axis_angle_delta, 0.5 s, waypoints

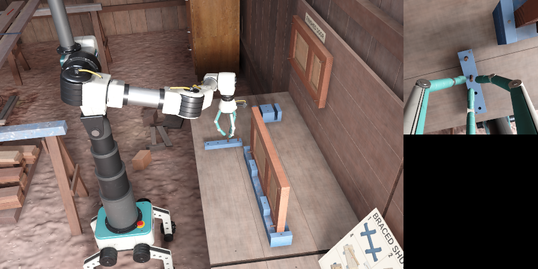R 581 90 833, 0 0 -100, -69 -73 0, 21, tips 0 -17 200, 15 9 199, -15 8 200. Base. Camera 379 -1345 1972, 4 79 -62, 99 -9 -5

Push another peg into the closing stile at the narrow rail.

position: 0.1 -0.2 -2.5; rotation: -0.65 0.70 -0.29 0.1; gripper: 2.1; thumb: 0.0 0.0 0.0; index: -0.1 0.0 0.0; middle: 0.0 0.0 0.0
base: 0.0 0.0 0.0
